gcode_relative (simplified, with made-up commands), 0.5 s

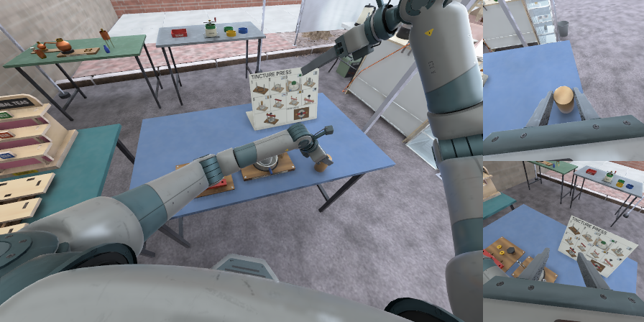R 739 -136 426, 47 53 -70, 74 -67 0, 71. L 638 -295 93, 29 -67 -68, -92 -39 0, 51. Base. Camera 131 9 663, 60 10 -80, 16 -99 0

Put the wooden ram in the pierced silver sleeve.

T1 G91 G1 X-0.1 Y0.4 Z0.1
T2 G91 G1 X-46.0 Y68.7 Z56.0 A0.2 B0.0 C4.0 S44.8
